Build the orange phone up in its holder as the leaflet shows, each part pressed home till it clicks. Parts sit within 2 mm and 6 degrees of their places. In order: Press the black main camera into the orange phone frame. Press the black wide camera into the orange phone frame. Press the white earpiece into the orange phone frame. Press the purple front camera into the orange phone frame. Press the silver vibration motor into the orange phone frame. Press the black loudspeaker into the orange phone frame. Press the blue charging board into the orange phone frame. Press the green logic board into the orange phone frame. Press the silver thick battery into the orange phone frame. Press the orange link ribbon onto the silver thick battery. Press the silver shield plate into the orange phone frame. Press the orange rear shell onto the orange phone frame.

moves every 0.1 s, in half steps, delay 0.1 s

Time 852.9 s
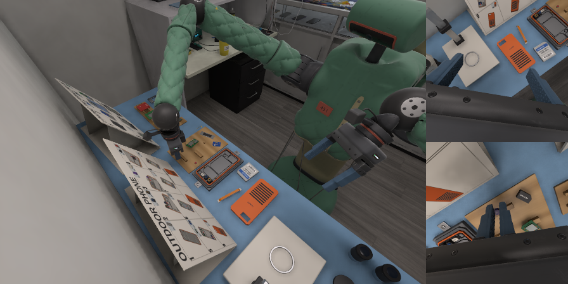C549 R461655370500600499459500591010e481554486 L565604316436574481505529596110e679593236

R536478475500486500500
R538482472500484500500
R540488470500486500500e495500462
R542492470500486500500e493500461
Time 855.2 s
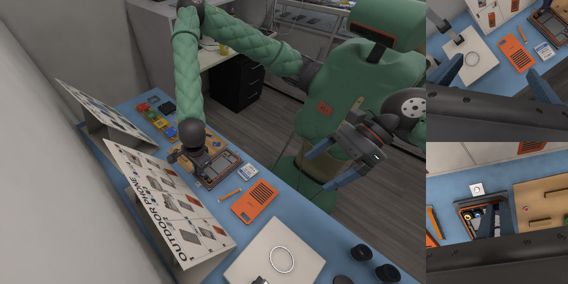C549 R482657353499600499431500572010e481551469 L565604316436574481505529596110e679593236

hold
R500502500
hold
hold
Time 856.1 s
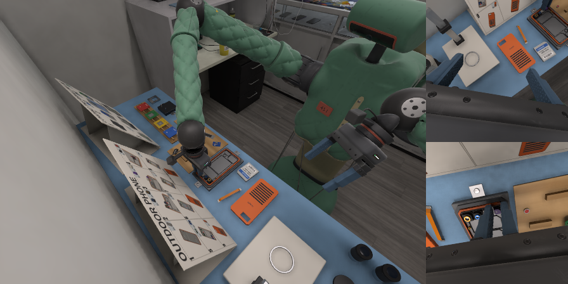C549 R482658353500600500430500572014e480552468 L565604316436574481505529596110e679593236

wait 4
R502494501
R500490500
R500488500
R502490501
R505494504499502502500
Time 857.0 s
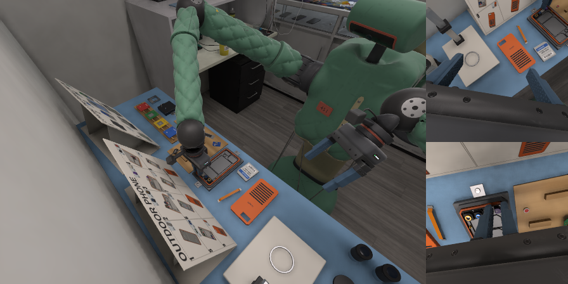C549 R482657352500600500430500572015e481551468 L565604316436574481505529596110e679593236

R508498506499502502497
R511500506
R511498506500502500500
R509498505500502500497
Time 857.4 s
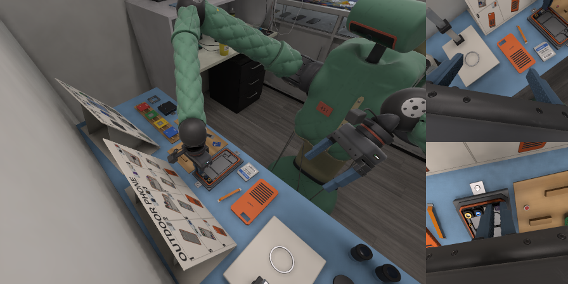C549 R483657353500600499431500572012e481550469 L565604316436574481505529596110e679593236

R506496505
R503496503500500500497
hold
R502498501
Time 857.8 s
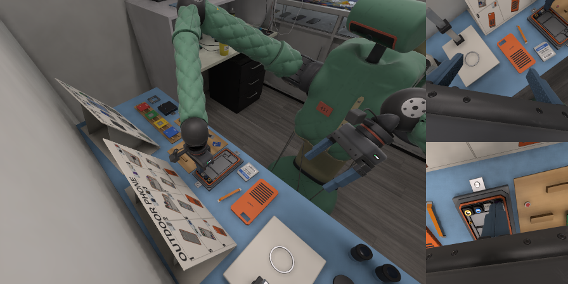C549 R484657354500600500432500573000e481550469 L565604316436574481505529596110e679593236

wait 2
R500498503
hold
R502500501
hold
R502500501
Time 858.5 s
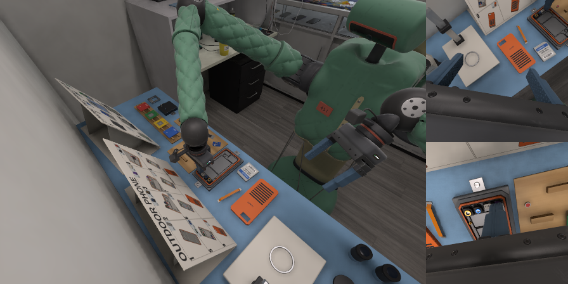C549 R485657353500600500432500573000e481550469 L565604316436574481505529596110e679593236

R500500503
R502502501
hold
R502500501
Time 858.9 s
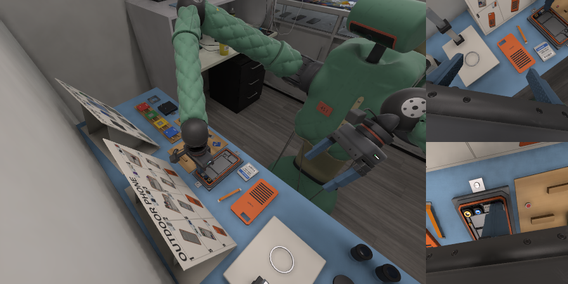C549 R485658353500600500432500573000e481550469 L565604316436574481505529596110e679593236

R502502501
hold
hold
R502502501
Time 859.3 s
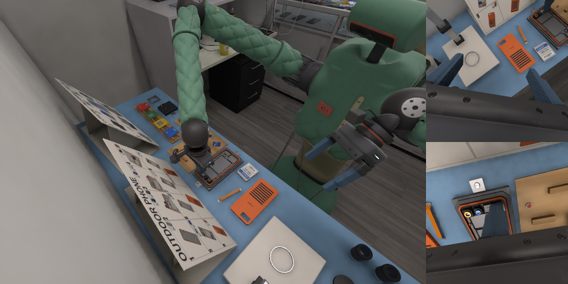C549 R485658353499600500432500573000e481550468 L565604316436574481505529596110e679593236

R502504501
hold
hold
R503498503
R502490504500498500500
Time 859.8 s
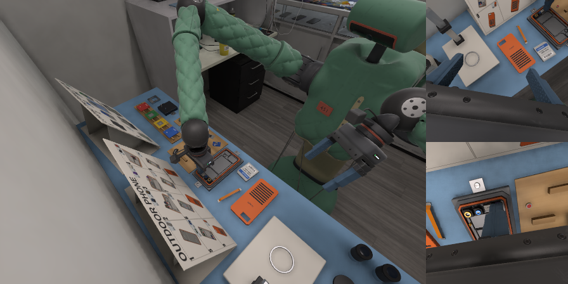C549 R485658353499600500432500573000e481550468 L565604316436574481505529596110e679593236

R501478506500490500500
R499466507500482500508
R493466518498472499500
R486472530500466500511
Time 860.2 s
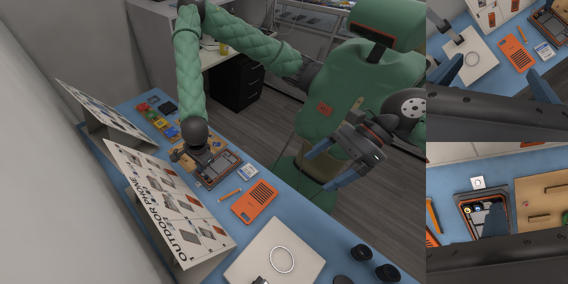C549 R484655354499600500427500568000e482550470 L565604316436574481505529596110e679593236

R481488539500462500500
R480502543500462500505e485536537
R480516540500460500500
R482522532500462500500
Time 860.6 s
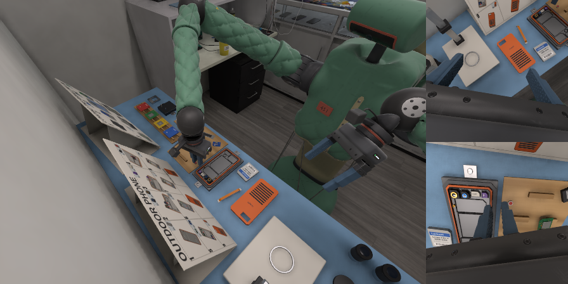C549 R481652361500600499412500547016e480553480 L565604316436574481505529596110e679593236

R489524522500462500500
R496526515500464500500
R501520508500474500500
R502514504500484500500
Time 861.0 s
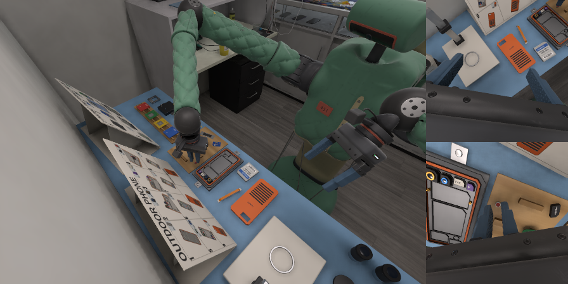C549 R477658366500600499402501521016e478559485 L565604316436574481505529596110e679593236

hold
R503500500500498500500
hold
hold
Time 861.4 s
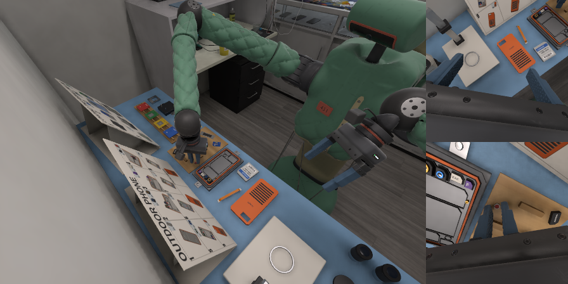C549 R477660366501600499401501514016e478560485 L565604316436574481505529596110e679593236

R500498503
R500500503
R500502503
R502504501500500503500
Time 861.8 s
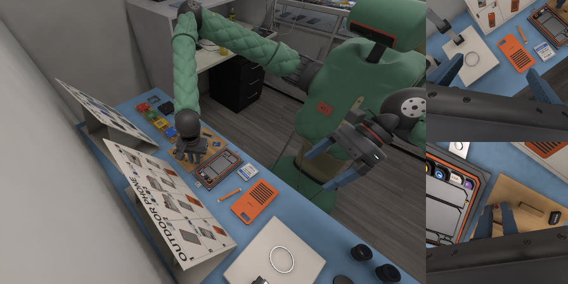C549 R477660367501600499401501514016e478560485 L565604316436574481505529596110e679593236

R502504501
R502504501
hold
R502502501
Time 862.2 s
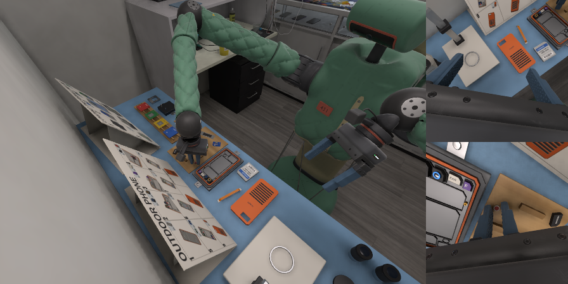C549 R477662367499600499401500513016e478561484 L565604316436574481505529596110e679593236

hold
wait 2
R502496501500500500497
hold
hold
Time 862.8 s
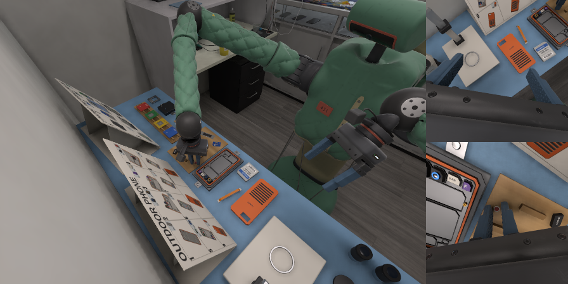C549 R477662367500600499401500513016e478561484 L565604316436574481505529596110e679593236

R502498501500500500497
hold
R502498501500500500497
hold
